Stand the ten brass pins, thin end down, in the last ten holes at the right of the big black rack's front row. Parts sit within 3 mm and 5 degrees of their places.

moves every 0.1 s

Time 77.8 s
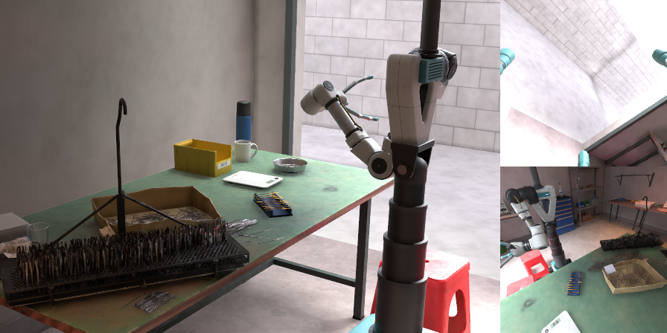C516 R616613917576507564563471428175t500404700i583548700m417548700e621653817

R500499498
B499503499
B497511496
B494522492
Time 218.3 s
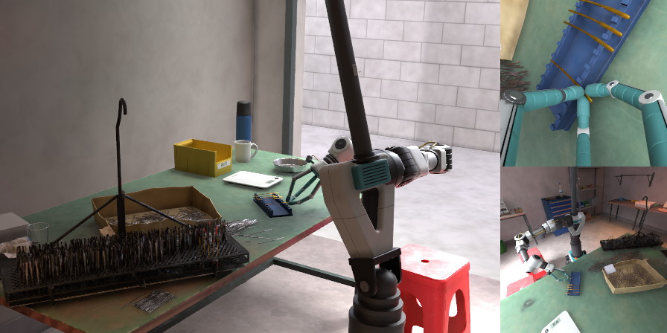C516 R540702857429567479564574518002t500494699i508504700m493503699e668649824

R499491499
R499485498
R499480498
R499476498
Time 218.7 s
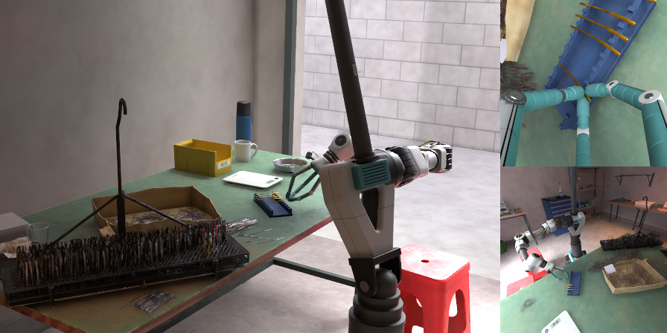C516 R540697857429567479564574518002t500494699i508504699m493503699e668648824

R498475498
R498479499t500501500
R499485498
R499491499
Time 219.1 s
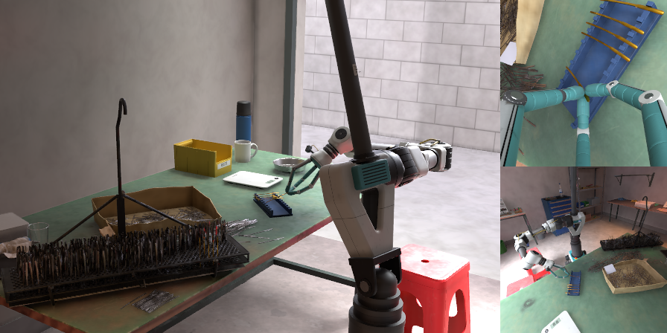C516 R540691857429567480564574518002t500494699i508504699m493503699e668647824

hold
hold
hold
hold
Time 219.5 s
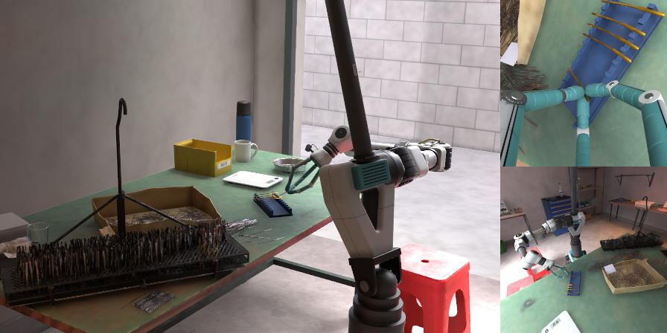C516 R540691857429567479564574518002t500494699i508504699m493503699e668647825

R499494494502499500500
R498488489505498499500
R496478480510494497500
R494470470516490496500
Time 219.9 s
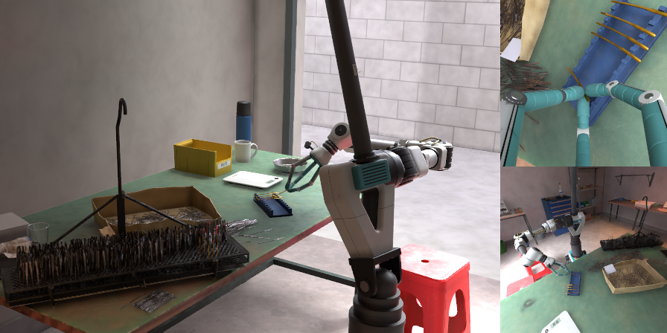C516 R539687853430569481565572526002t500494699i508504699m493503699e668645824

R490462457523484493500
R488457446530480491500
R486456437535475489500
R485458432537471487500
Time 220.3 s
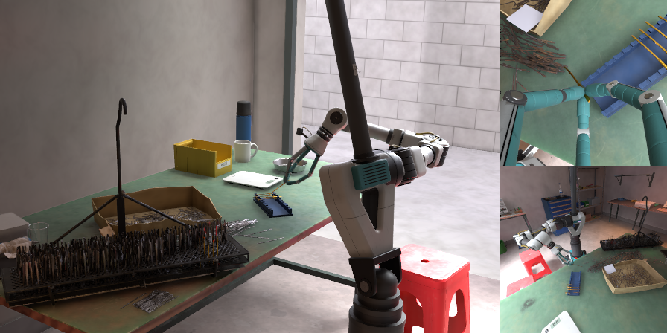C516 R536674836441580492560551562002t500494699i508504699m493503699e664642827

R484462429536467486500e444489529
R482466427535465485500e430484532
R481471424533462485500e418476529
R480474422531460485500
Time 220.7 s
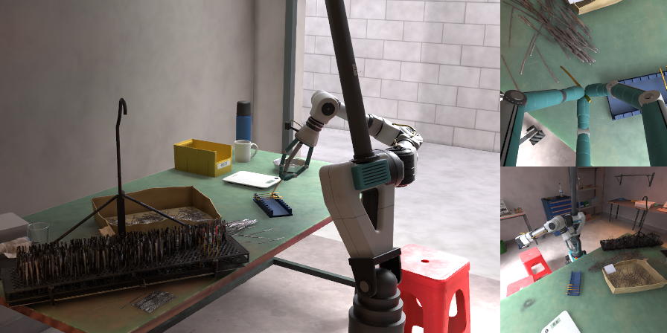C516 R531664813455589505532511594002t500494699i508504699m493503699e642638837

R480477421528458485500
R479480419525456486500e406459507
R478484419522454487500e411454497
R478486419519453489500e421449488
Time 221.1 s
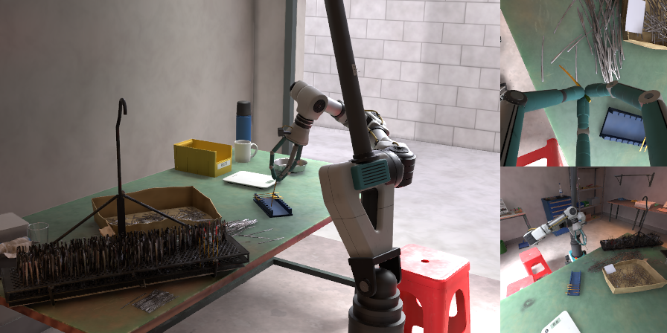C516 R525658787465593512482481597002t500495699i508504699m493503699e609624840

R477489419516451491500e427454481
R476491419514450493500e430464477
R474494420512449496500e431478474
R473497421510449498500e434490473
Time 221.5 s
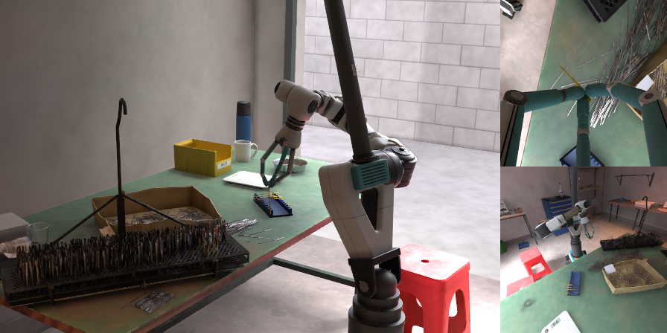C516 R517656761466594508432470567002t500495699i508504699m493503699e583609832

R471500423509449501500
R469503425508449504500
R467507427507449507500
R464510430506450509500
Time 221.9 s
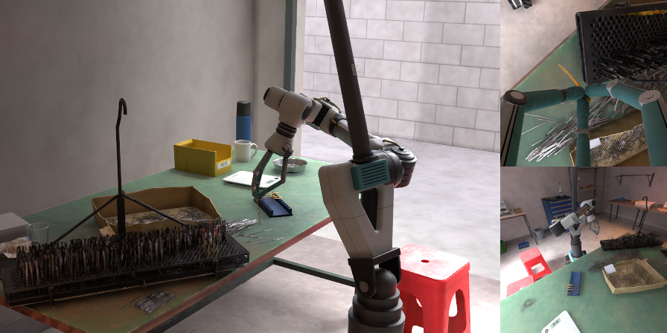C516 R507657735461592495409462516002t500495699i508504699m493503699e562609822

R460514435505455511500
R457517440505461511500
R458519449504470510500
R462518458503478507500
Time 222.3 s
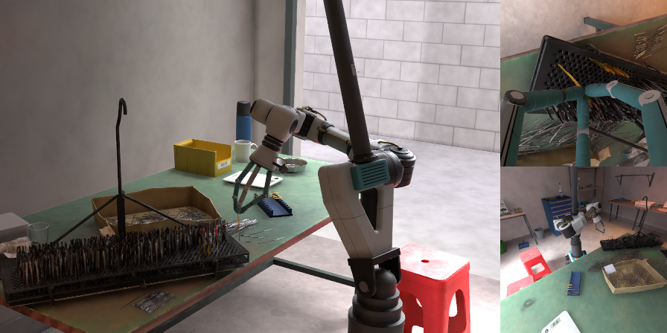C516 R493663715456588482415453475002t500495699i508504699m493503699e548616812

R471514470501487505500
R479510480500493503500
R488506489500497502500
hold
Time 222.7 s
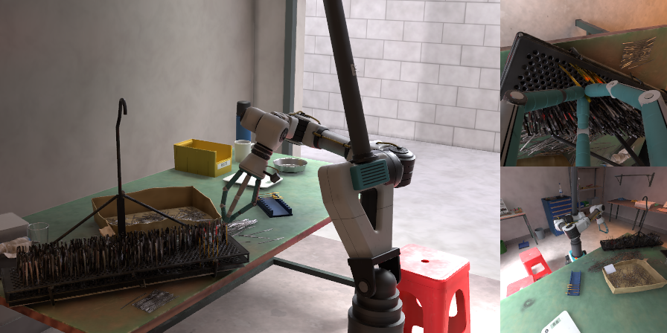C516 R486666709455587479420451467002t500495699i508504699m493503699e543620807

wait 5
R500500499
hold
hold
R499501498
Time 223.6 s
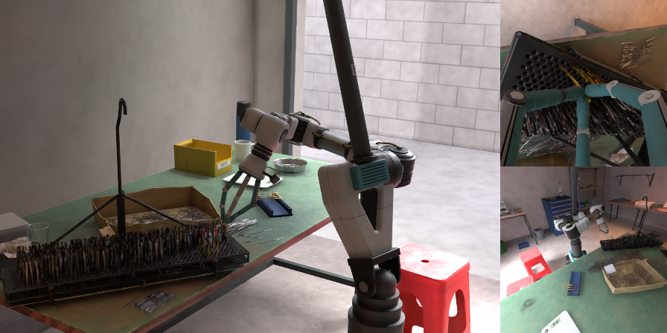C516 R486667709455587479420450467002t500495699i508504699m493503699e543620807

R498501497
R495502495
R493503494
R493505494
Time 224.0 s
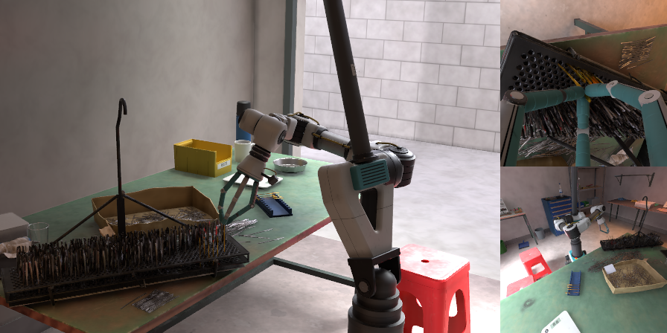C516 R484668708455587479420450467002t500495699i508504699m493503699e542620806

R494506495
R496506497
R498505498
R500504498
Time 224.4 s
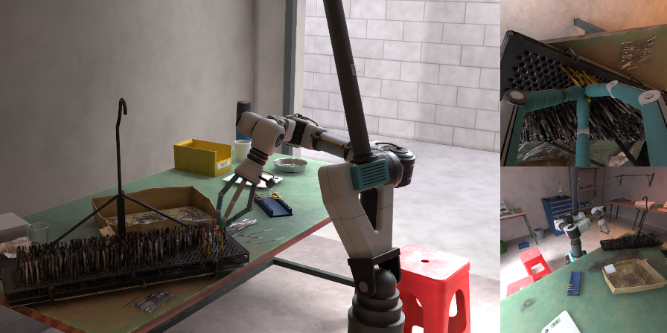C516 R483669707455587479420450467002t500495699i508504699m493503699e541621805

R500503498
hold
R500501499
hold
hold
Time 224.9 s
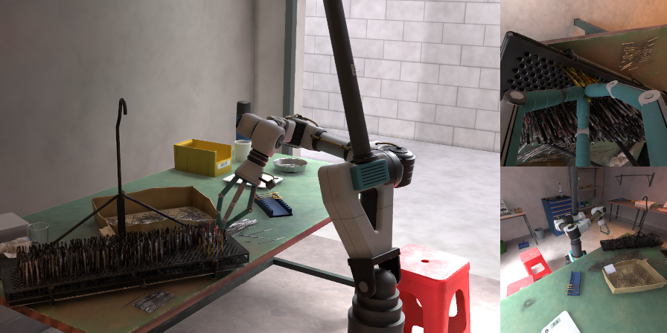C516 R483671707455587479420450467002t500495699i508504699m493503699e541622805

hold
R500502499
R500505499
R501511499499500501500
R501515499499500502500
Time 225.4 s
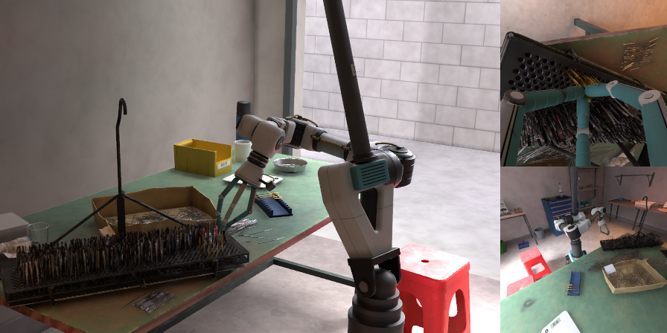C516 R483672707455587479420450467002t500495699i508504699m493503699e541623806

R501518499499500502500
R501517499499500502500
R501515499
R501511499
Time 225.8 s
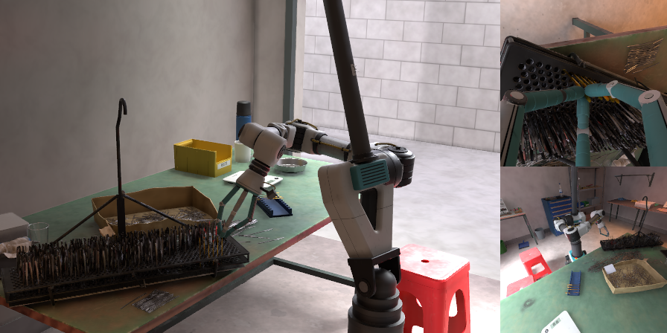C516 R483678707453585478421448468002t500495699i508504699m493503699e542627807

R500508499
R500505499
hold
hold
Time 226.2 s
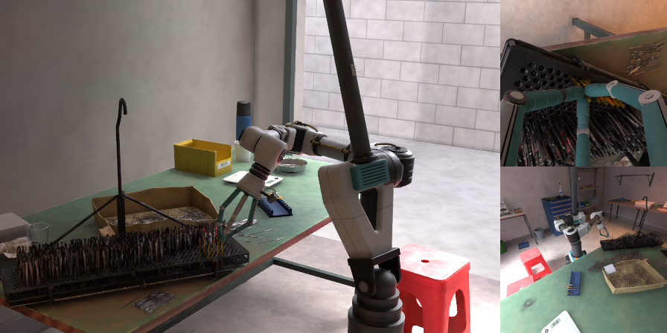C516 R483680707453585477421447468002t500495699i508504699m493503699e542628808

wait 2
Rt500498500i499500499m501500499
Rt500493500i503502500m497503500
Rt500491500i505503500m494504500
Ri505503500
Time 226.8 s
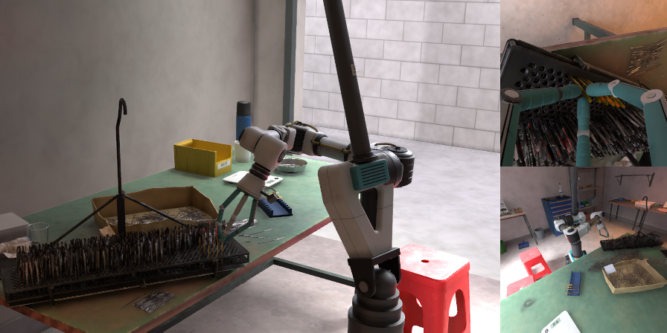C516 R483680707453585477421448468010t500488699i511506699m491505699e542628808

Ri503502500
hold
hold
R501497499t500502500i498499500m502499500
R503494500t500501500i499500500m501499500
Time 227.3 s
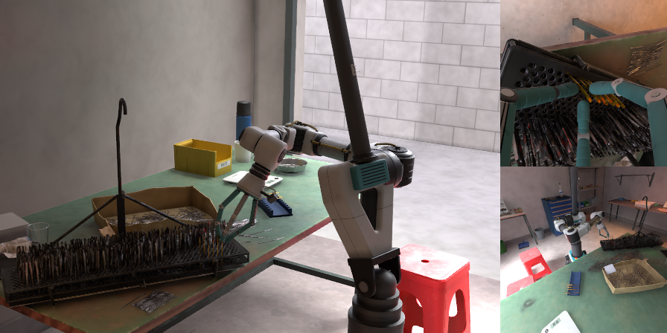C516 R483680707453585477421448468015t500486699i513507699m488507699e542628808

R509488504500503499500i499500500m501499500
R515483508499507498500i499500500m501500500
R523478516497513497500m501500500
R530476524495520495500t500501500
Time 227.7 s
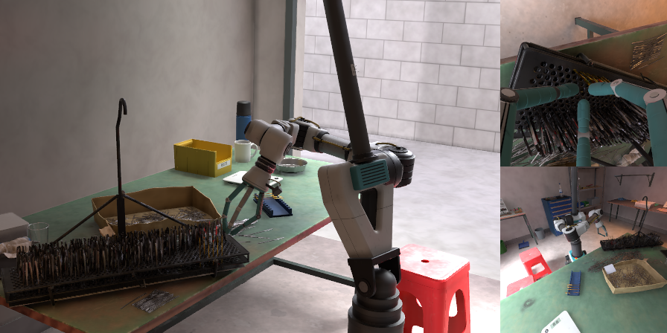C516 R489675711453586480417449476013t500487699i512507699m489506699e544625810

R534475534493529493500i499499500m501499500
R537477542492537491500
R537480550491543491500m499500500
R534483557490546491500m499501500
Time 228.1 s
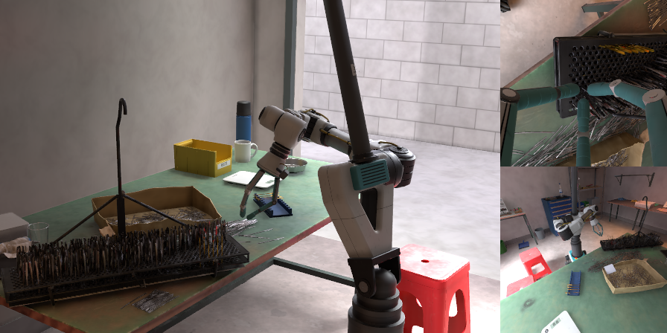C516 R501668727455589491412456517012t500487699i511506699m489506699e552619816

R531487562489548492500
R527490565489549494500
R524494567489549495500
R522495568489549497500e557502530
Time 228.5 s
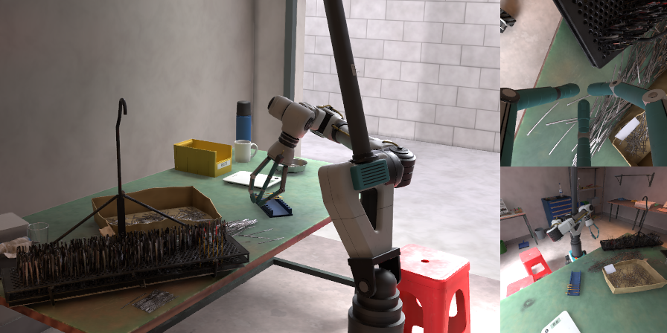C516 R510665750459591503433468567012t500487699i511506699m489507699e567617827

R520497570488549498500e561506529
R518499571487549499500e564510526
R516501572487549500500
R515503573486549501500
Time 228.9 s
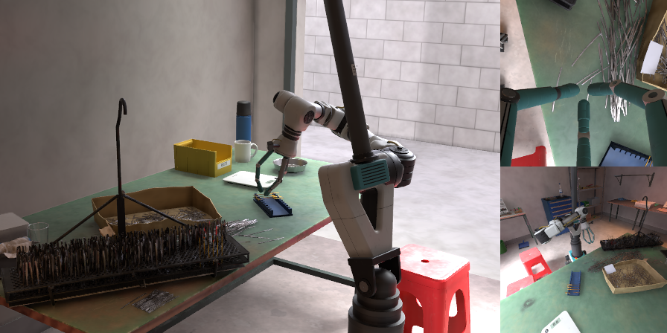C516 R516665774464593510480482596012t500487699i511506699m489507699e587619836

R514504573486548502500
R513506574485548502500
R512508575484547502500
R512510575484547502500
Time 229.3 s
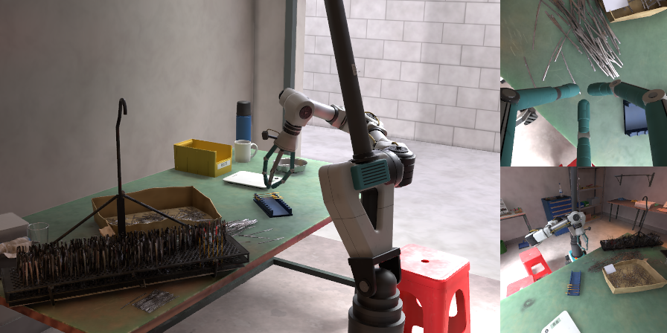C516 R520667799469594511534500594012t500487699i511506699m489507699e607626841

R511512574483547503500
R510514574483547502500
R509517573482547502500e538516498
R508519573481546501500e531514497
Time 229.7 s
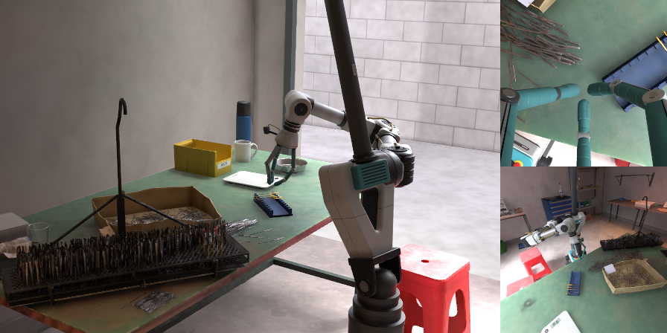C516 R523673824472596507577518562012t500487699i511506699m489507699e622632841

R508523572481546501500
R507525571481545500500
R507530568481543499500
R506532563483539498500
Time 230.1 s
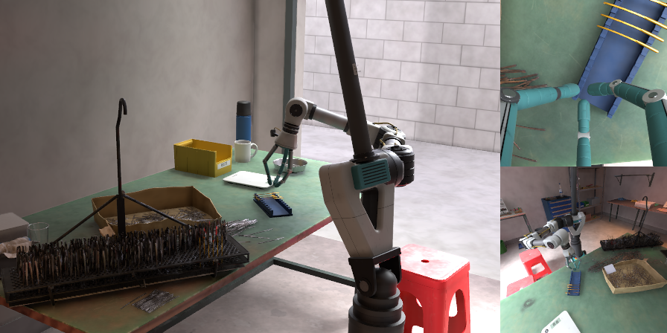C516 R525682847474597498596526511012t500487699i511506699m489507699e628637840

R505531554486533498500
R504527543489526498500
R502521531493518499500
R502515520496511499500
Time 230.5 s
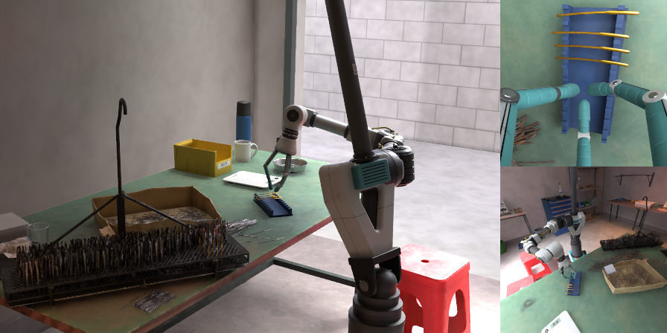C516 R526691861475597492595523480012t500487699i511506699m489507699e627641840

R501508511
R500503504500503500500
hold
hold
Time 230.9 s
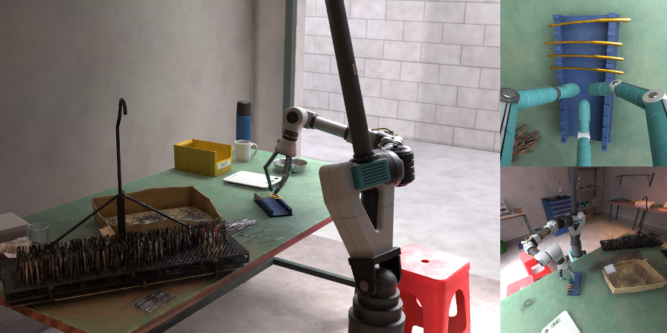C516 R526693863475597492595522476012t500487699i511506699m489507699e627642840

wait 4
R500497498
hold
hold
hold
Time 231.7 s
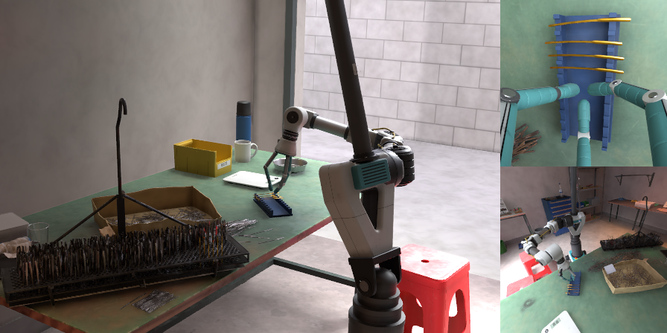C516 R526692863475597493595522476012t500487699i511506699m489507699e627642840

hold
R496501501501499497500
R492504503502499493500
R486508507504499487500
R482512510505500482500
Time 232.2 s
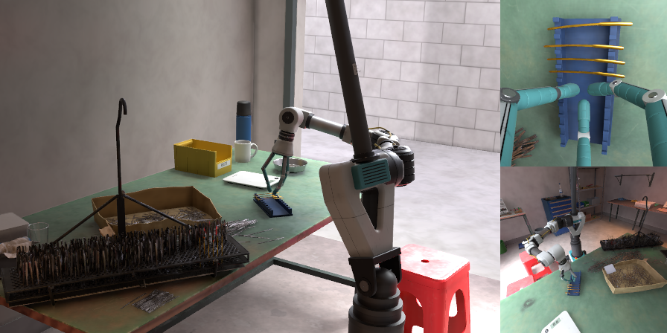C516 R525694865481598494596517477012t500487699i511506699m489507699e621641841

R482514509505500482500
R485516507505500485500
R492515504
R497513501
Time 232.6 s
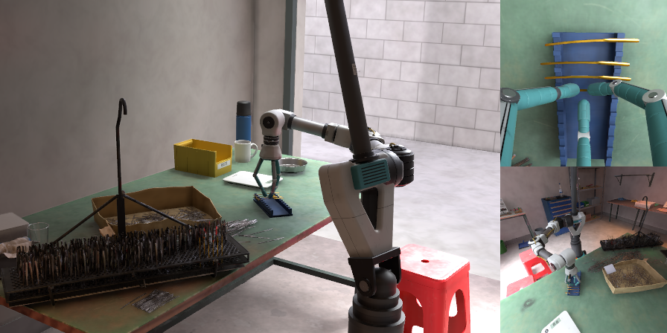C516 R521700868499600499598501478012t500487699i511506699m489507699e606639841

R500509500
R500505499
hold
hold
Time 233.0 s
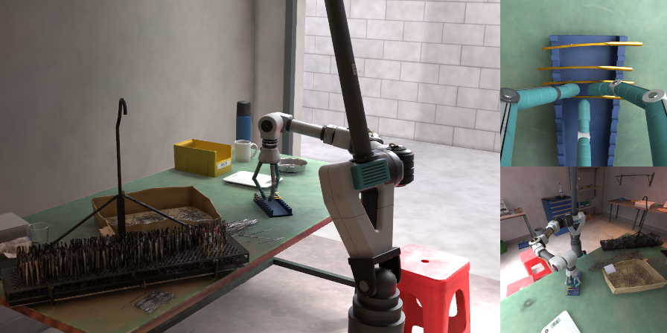C516 R521702868500600500598500478012t500487699i511506699m489507699e605640841

hold
Rt500501500i498499500m502499500
Rt500504500i496498500m504498500
hold
Rt500504500i496498500m504498500
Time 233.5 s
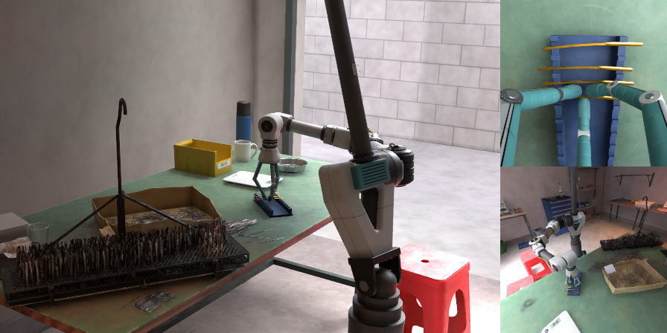C516 R520702868500600500598500478006t500491699i508504699m492505700e605640841

Rt500504500i496498500m499500500
Rt500499500i499500500m501499500
Rt500499500i499500499m502498499
R501499498500500499500t500499500
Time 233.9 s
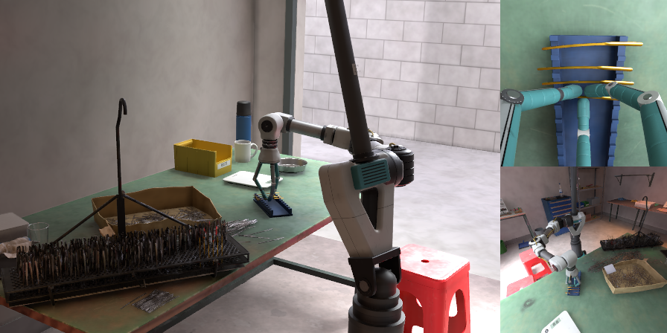C516 R521702868500600500598500478005t500491699i507504699m491505700e605640841

R503499498
R506498498
R509498498500501500500
R509498498
